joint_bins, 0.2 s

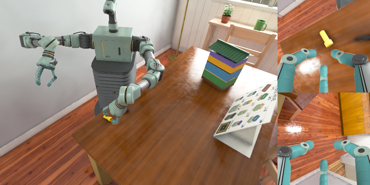R joints 108 70 -85 135 -149 100 -83, 504 -326 202, 76 -7 -64, 28 -87 41, 50, tips 0 -33 146, 28 17 146, -28 17 146. L joints 91 19 -81 54 -105 112 149, 604 82 79, -17 -41 -90, -86 50 -7, 37, tips 0 26 147, 23 -13 147, -23 -13 146. Torso joints 181. Base. Camera 1182 260 807, -74 -4 -68, -8 100 3

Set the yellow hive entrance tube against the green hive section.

128 128 128 128 128 128 128 90 128 128 128 128 128 128 128 128 128 124 127 129 129 128 125 138 67 128 128 128 128 128 128 128 128 128 128 128 128 128
